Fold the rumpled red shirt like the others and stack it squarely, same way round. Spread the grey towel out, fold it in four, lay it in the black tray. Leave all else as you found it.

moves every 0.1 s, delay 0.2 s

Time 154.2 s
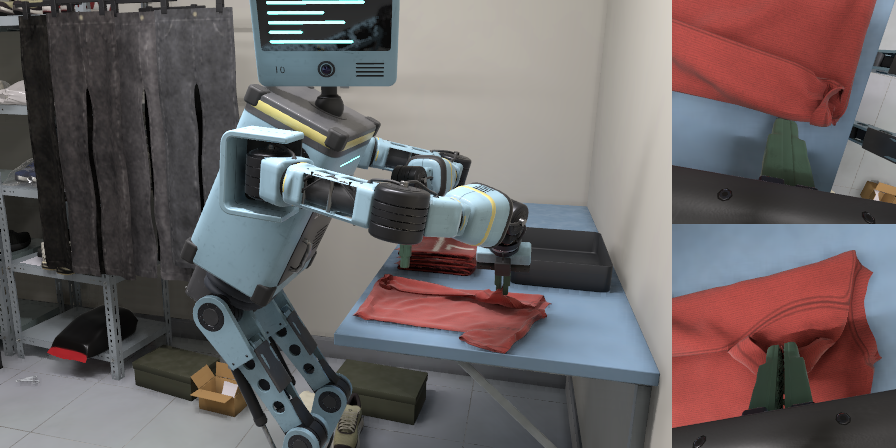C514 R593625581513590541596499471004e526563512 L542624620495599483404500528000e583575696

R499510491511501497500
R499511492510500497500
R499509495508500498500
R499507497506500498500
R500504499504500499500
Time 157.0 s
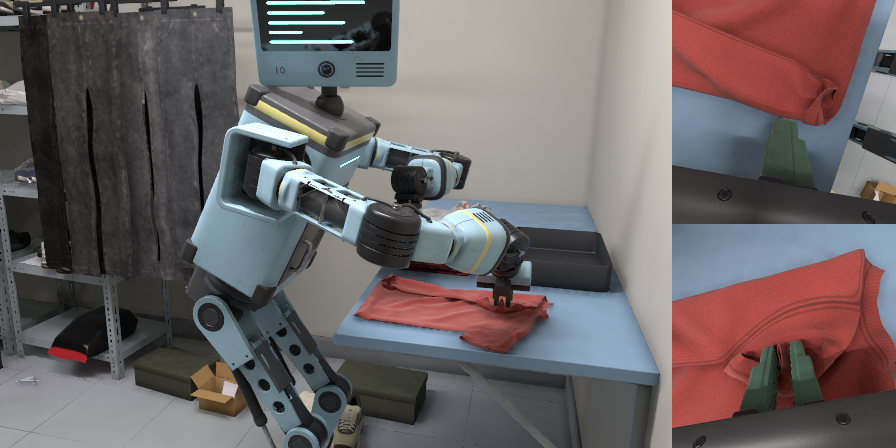C514 R594631581516582555596500472014e522573509 L542624620495599484404500528000e583575696

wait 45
R500500500500500500513
hold
hold
hold
R500500500500500500513
hold
hold
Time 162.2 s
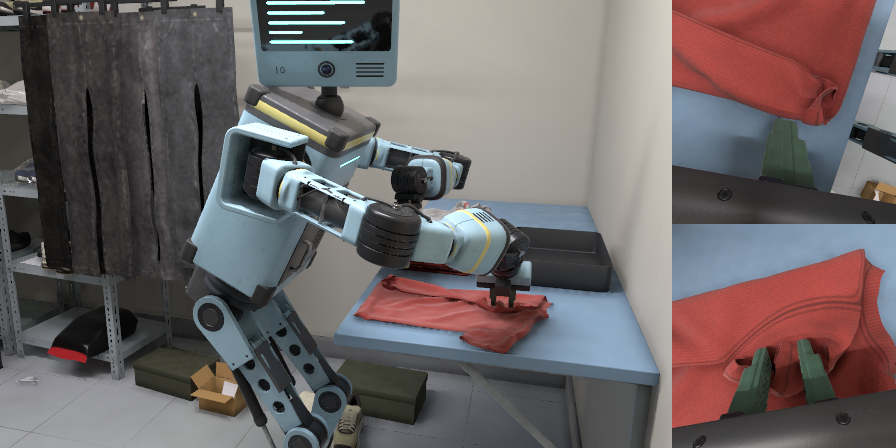C514 R594631581516582555596500472033e522573509 L542624620495599484404500528000e583575696

hold
R499493498498501501504
R498485495497501501510
R496478493495502502500
R495475492494503503505
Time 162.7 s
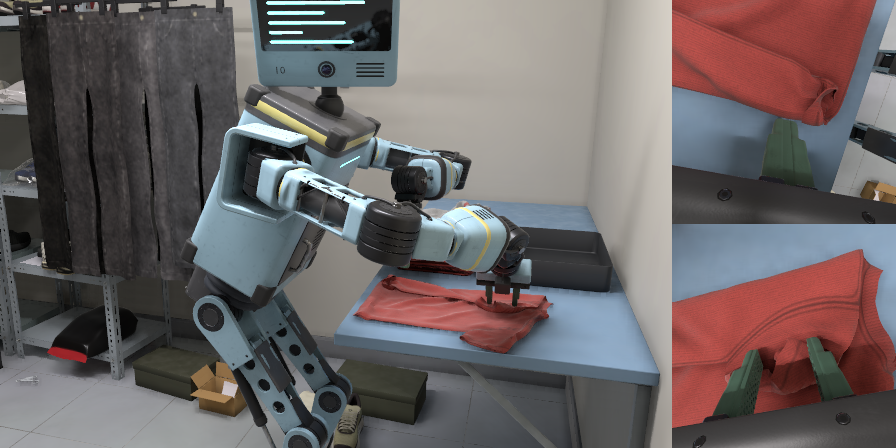C514 R593628580516583553596500471050e522570509 L542624620495599483404500528000e583575696

R495475492493504503500e499476496
R494479493494504503505e499478497
R494480493494505503500
R494481493494505503505
R494480494494506503500
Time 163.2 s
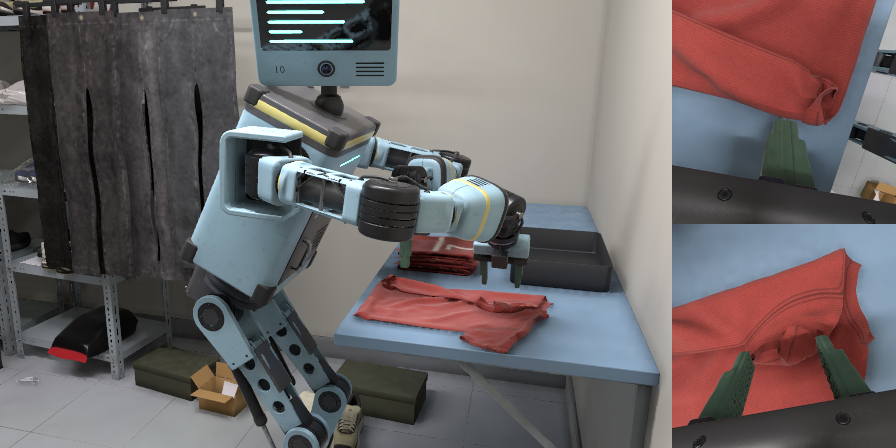C514 R590616576515590541593501463060e521559507 L542624620495599483404500528000e583575696

R494480494495506503505
R493480495495507503500
R493481495495508504504
R493482495495508504500
R494482495496509503505e499483501
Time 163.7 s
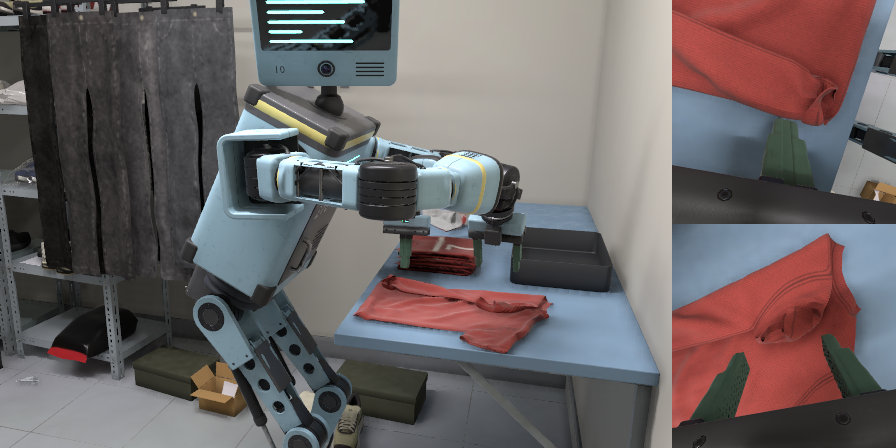C514 R586605573514594530588502452074e521551506 L542624620495599484404500528000e583575696

R494482496496510503500e499481502
R492483495495510504505
R492484496496510504500
R493486496496511504505
R493485497496512504500
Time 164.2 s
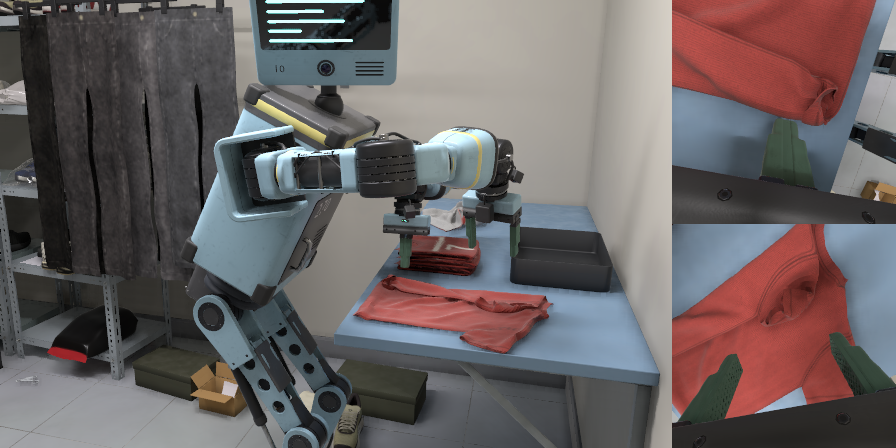C514 R582596571512597520577503436084e520542507 L542624620495599483404500528000e583575696

R492486497496513504505
R492488497496514504500
R492489498497514504505
R492490498497515504500
R492491498497516504504e499487504
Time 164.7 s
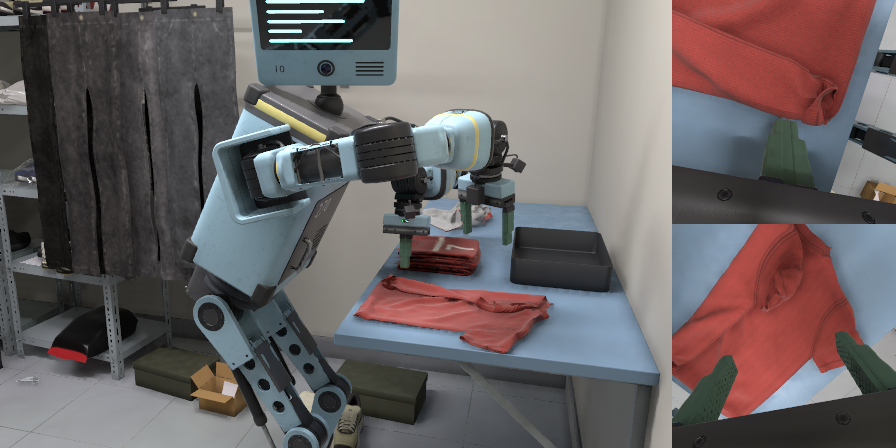C514 R578589569508599510558504419099e520536509 L542624620495599484404500528000e583575696

R491492499497516504500
R491493500497516504505
R491495500497517503500 L500499499
R491497500498517503503
R493498501498514503500
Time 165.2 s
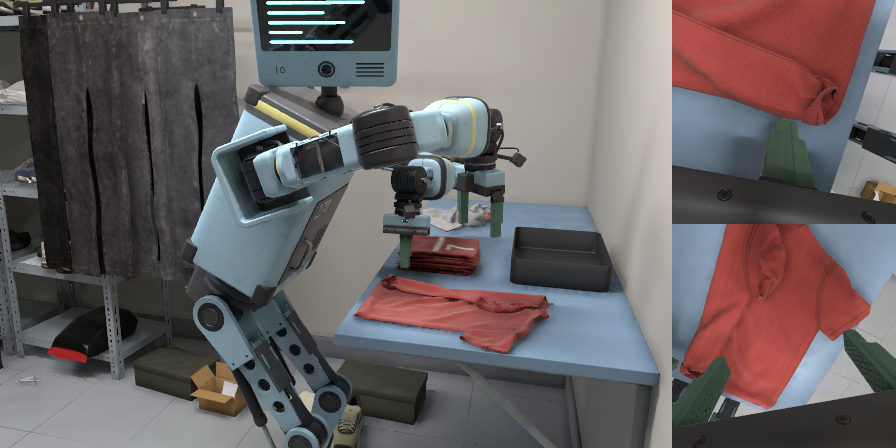C514 R573585569503600502530502405108e520530511 L542624620495599483404500528000e583575696

R495499501499510502500
R497500501500505501500
R499500500
hold
hold
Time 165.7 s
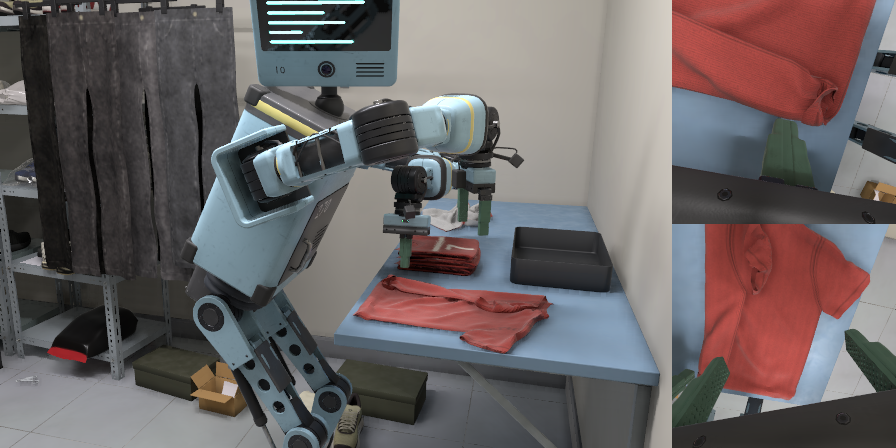C514 R571584569500600501514501401110e520529511 L542624620495599484404500528000e583575696

R502505498502502500495 L499499499501500500514
R504510496505503501485e497505495 L498497498501500500509
R506514494508505501500e495510491 L497495496502500500500
R507517493510506500490 L496495495503500499503
R508520492511507500500 L495496494503500499500
R508520493511507500491 L495497495503500499509
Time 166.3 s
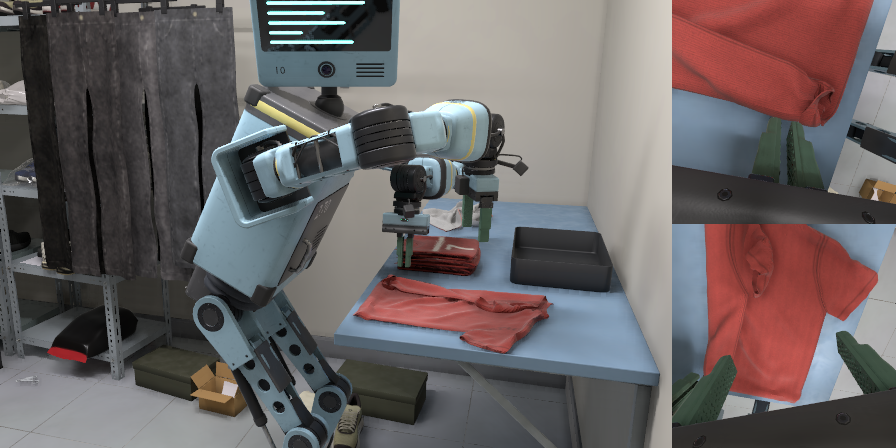C514 R572588568499600508510508401095e519532509 L541623620495599485404500528008e584574693

R508519495511506500500 L495496495502500499500
R508519496511506500490 L495497495502500499505
R508519496511506500500 L495498495503500500500
R508519497511506499490 L495499495503500500505
R509519497512506499500 L495499495502500499500
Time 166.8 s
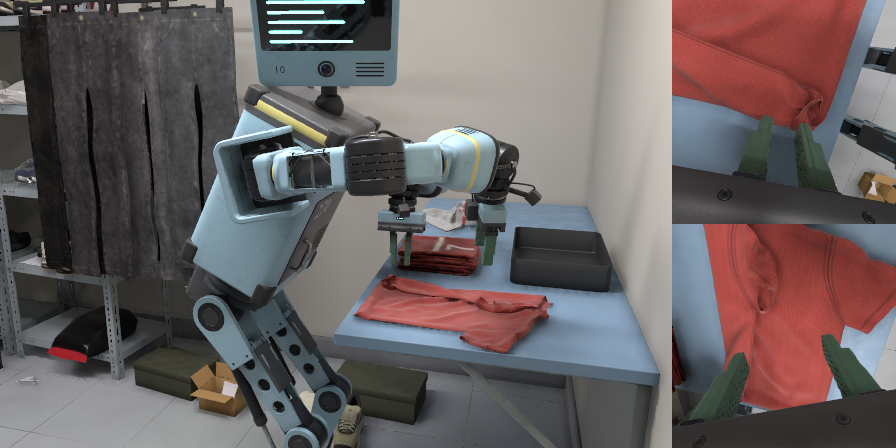C514 R577599564501595530496530405066e514545502 L538621616498600491404500528023e584572683

R508519498512506499493e494517494 L494499495502500499504
R508519499511506499500 L494500494502500500500
R508518500511505498496 L495500494502500500505
R509519501513506498500 L494501494502500499500
R510518502515506497497 L493502494502500499504
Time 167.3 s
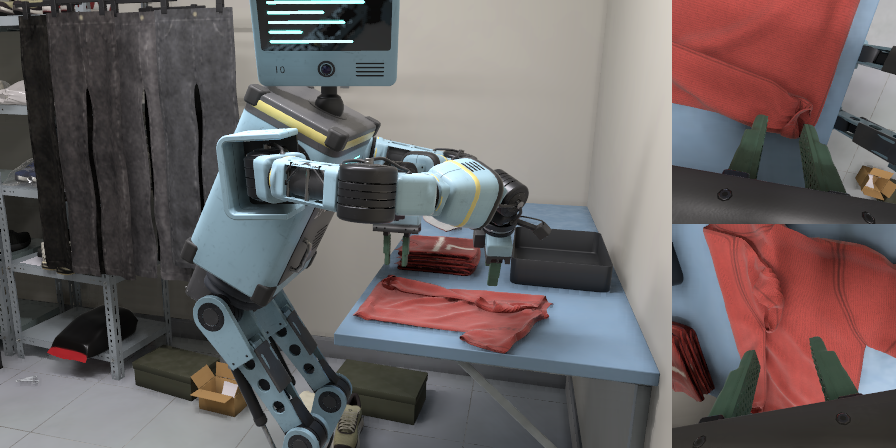C514 R582610563507587549487550414044e511555499 L535621613498600495404500528036e583572676

R510518503515506496500 L493504493502500500500
R509517502514506496496 L494505494502500500504
R508518502512505497500 L494506495502500499500
R506519503509503497500 L495507496
R505520505505502498500e502514504 L497509498
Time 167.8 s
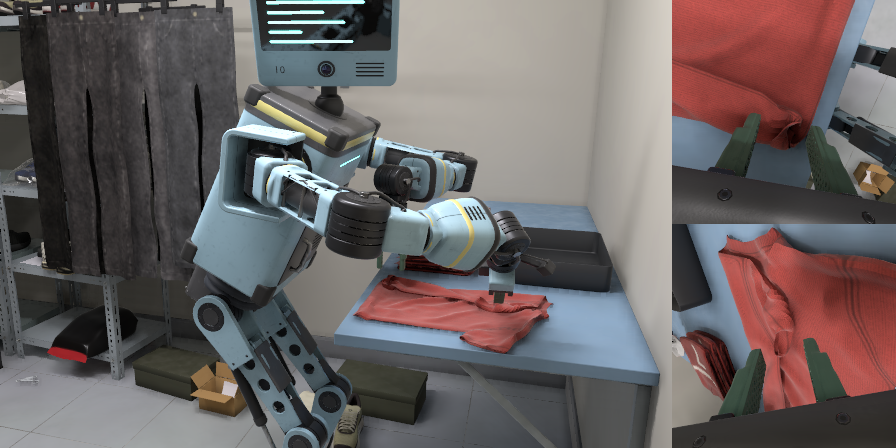C514 R587619564518570569482571432037e507569497 L532622610500600499404500528045e582572668

R503520508e504510505 L498512499
R503518511501500500500e506508506 L499516500
R504515515 L500518500
R506508518 L500516500
R505506520 L500512500
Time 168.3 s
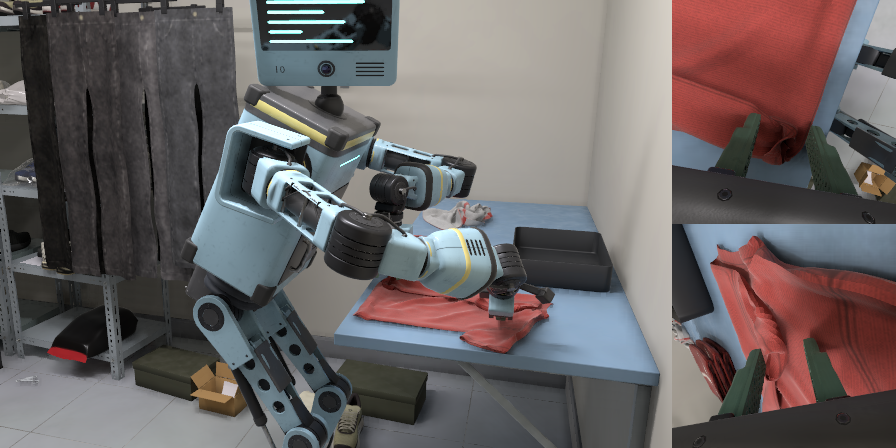C514 R590629568521564574482577438037e510575500 L531629609500600500404500528045e581577668

R504506519 L501508500
R503506515 L501505500
R501506509
R500506504
hold
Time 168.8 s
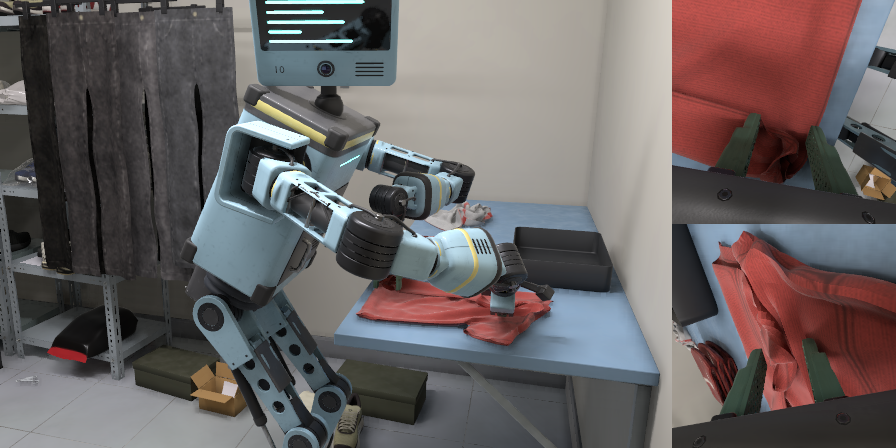C514 R593630576522564574482577438035e514575504 L530634609500600500404500528045e580579668

hold
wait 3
L502500499
hold
hold
hold
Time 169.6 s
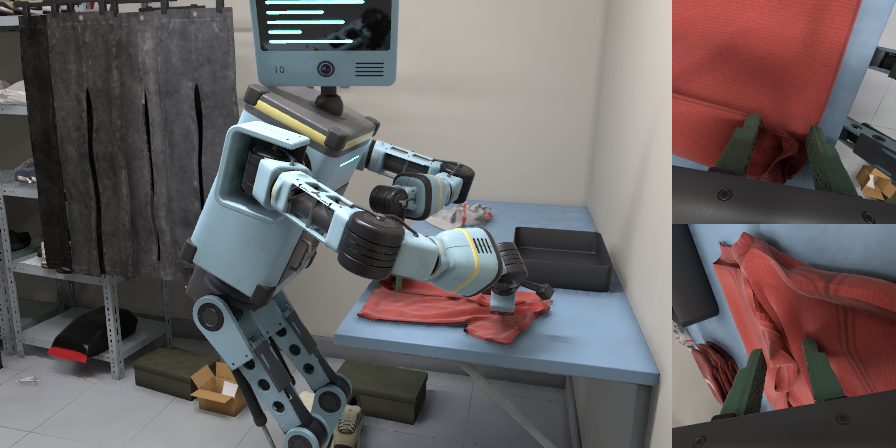C514 R593630577522564574482577438035e514575504 L531634609500600500404500528045e580579668

R499504502
R499503502
R499502501
R499500501
R499499501
R500498500
R500498500
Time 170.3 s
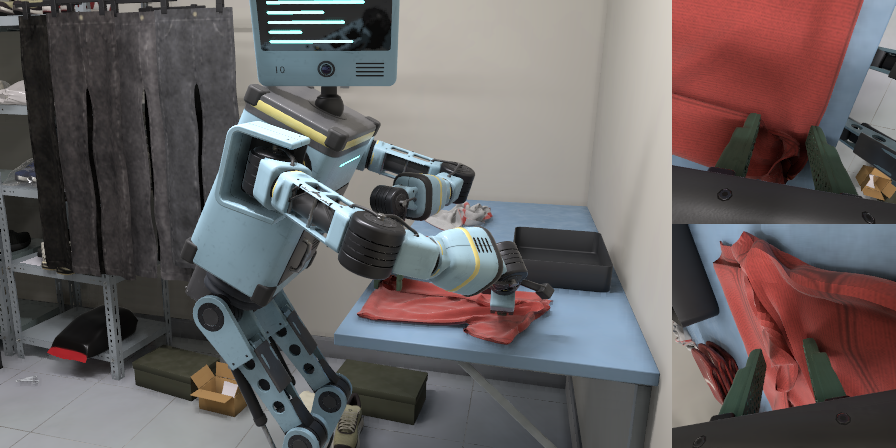C514 R593629577521564573482577438037e514575504 L531634609500600500404500528045e580579668

hold
hold
hold
R501500501498501500500
R501500502496501501504
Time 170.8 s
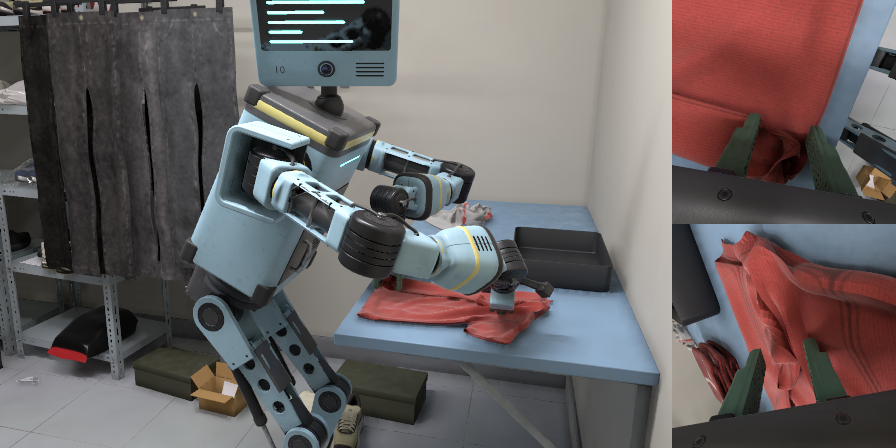C514 R592629577521565573482576438037e514575503 L531634609500600500404500528045e580579668

R501501505494500502500
R502502506493500502503
R502501506492500502500
R502501507492500502504e513484508
R502501507492500502500
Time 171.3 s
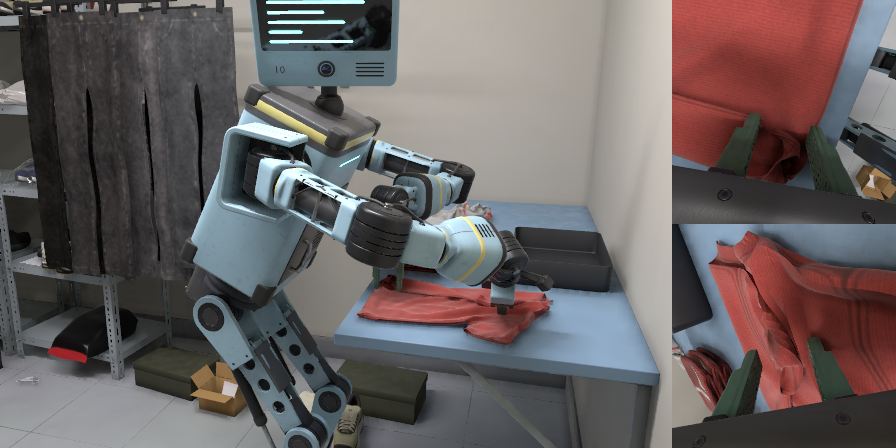C514 R593629580520573565479568430045e519570506 L531634609500600500404500528045e580579668

R502501506492500502500
R502501504493500502500
R501500503495500501500
hold
hold
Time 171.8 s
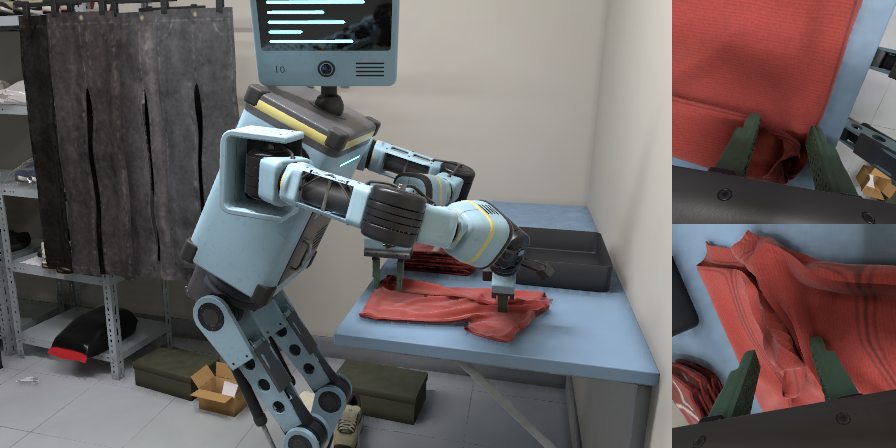C514 R594630582517582555477558422048e524563510 L531634609500600500404500528045e580579668

hold
R501501501500500500492 L500500500500500500492
R501502503500500500482 L500500500500500500490
R501503504 L500500500500500500490
R501503503500500500490 L500500500500500500490
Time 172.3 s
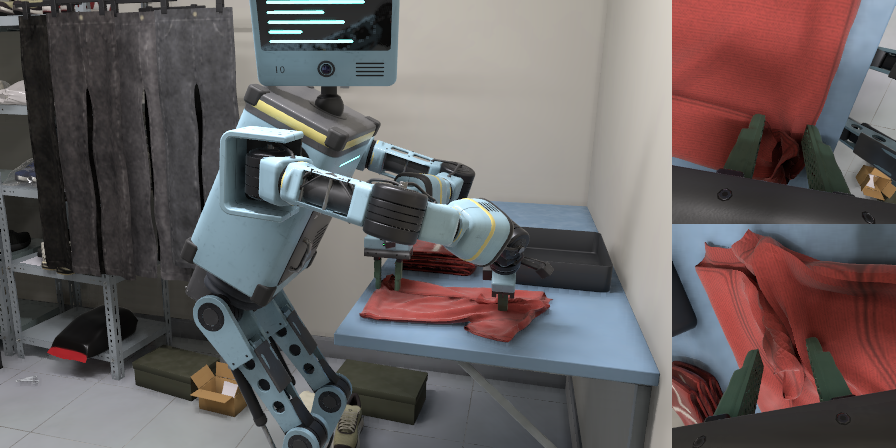C514 R594630583517582555477558422030e525563511 L531634609500600500404500528035e580579668

R501502503 L500500500500500500490
R501502503500500500490 L500500500500500500490
R501502503 L500500500500500500493
R501502503500500500495 L500500500500500500493
R501502504500500500495 L500500500500500500495
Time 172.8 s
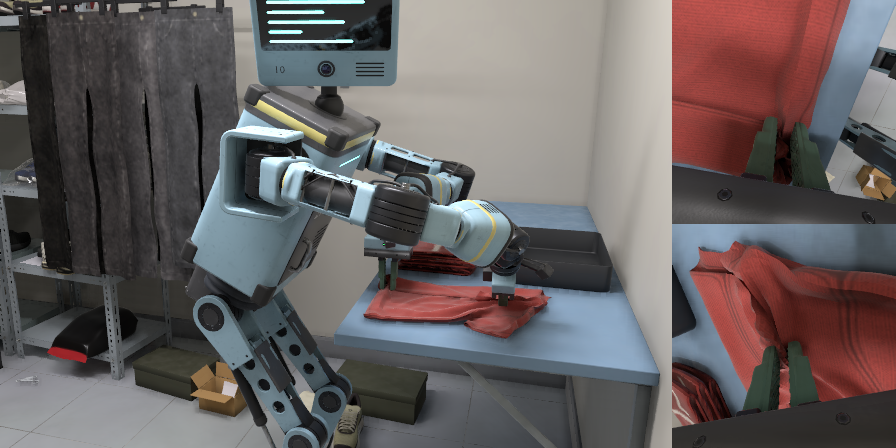C514 R595631585517582555477557421010e526564512 L531634609500600500404500528009e580579668

R501502503
hold
hold
R500500500500500500490
hold
hold
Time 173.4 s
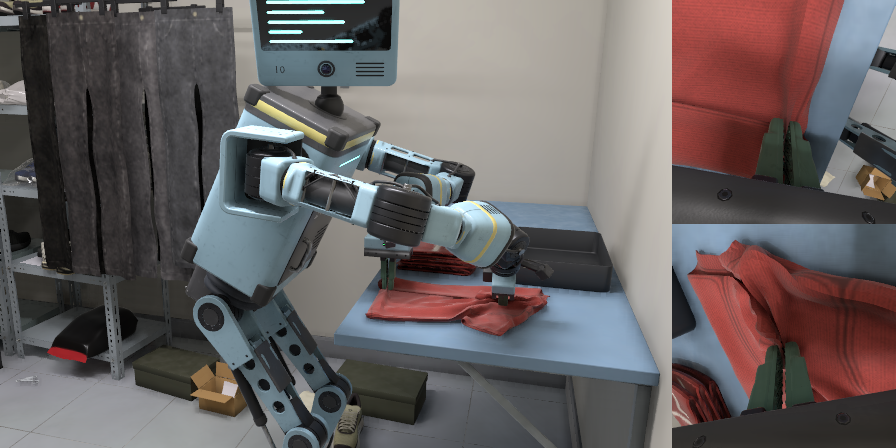C514 R595632586517582555477557422005e527565513 L531634609500600500404500528004e580579668

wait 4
L499501500
hold
hold
hold
R500498501499500500500 L500497501
R501494502498500501500 L500493502
R501490503497500501500 L501490503
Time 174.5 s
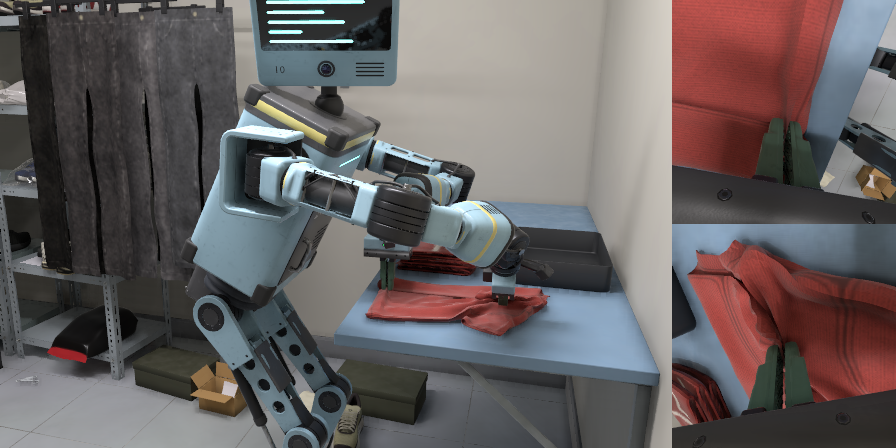C514 R595632586517582555477557421005e527564513 L531634609500600500404500528004e580579668

R501489504497501501500 L501488504501500500500
R501489504496500501500 L501488505
R502489505496500501500 L501489506
R503490505496500502500e508486509 L502491506
R502490506495500502500 L502492506500501501500
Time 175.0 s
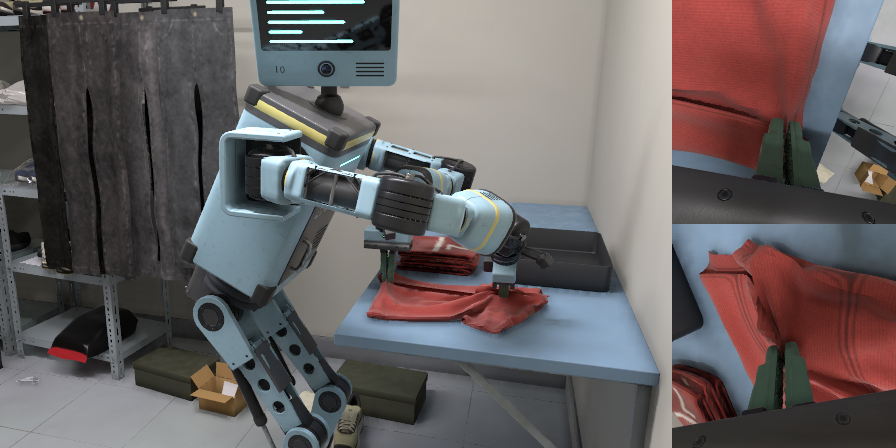C514 R596626588515585550476552418005e529559515 L531628611500600500404500528004e581575670

R503490507495500501500 L501493506
R503492507495500501500 L501493506499500500500
R503493507495500501500 L501494506
R503492508495500501500 L502494507499500501500
R503492509495500501500 L502494507498500501500
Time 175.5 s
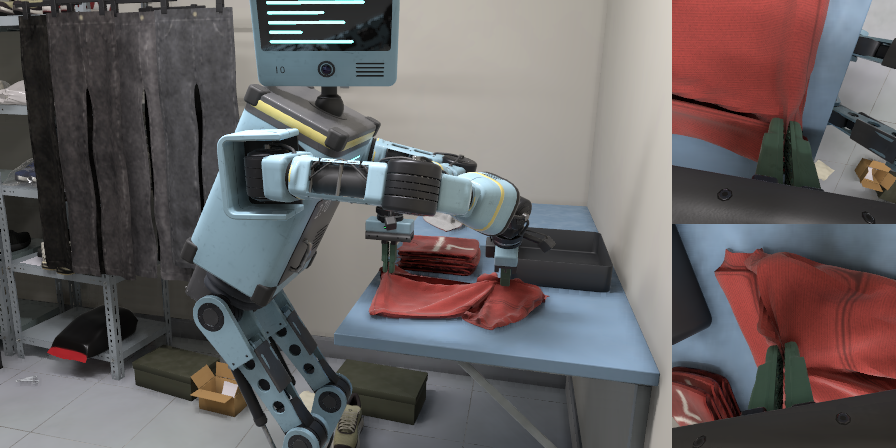C514 R597621591513590542474544414005e534552521 L532624614500600499404500529004e583573673

R503493510495500502500 L502495507
R504493511494500502500 L501496507498500500500
R504494511494500502500 L501496508498500501500
R504495511494500501500 L501497508497500501500
R504495512494501501500 L502498508497500501500
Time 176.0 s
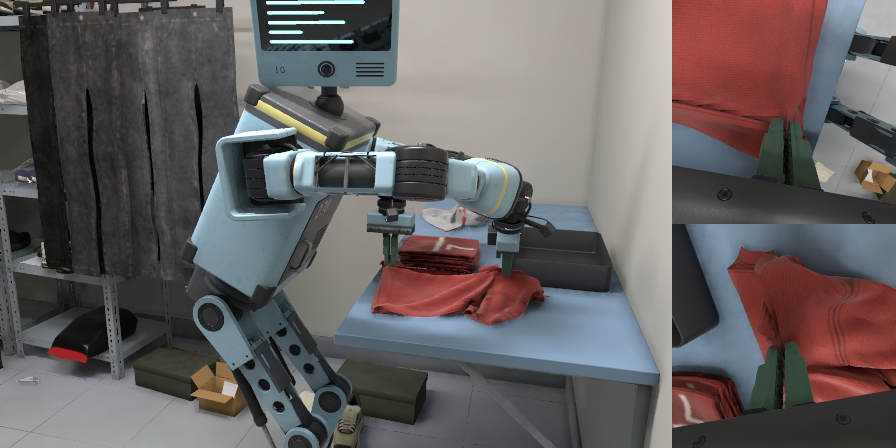C514 R599617597510594533473534410005e539548530 L533621618499600496404500529004e584573679

R504496510495500501500 L502499507
R503498507497500501500 L501499505499500501500
hold
R500500501499500500500 L500500501
hold
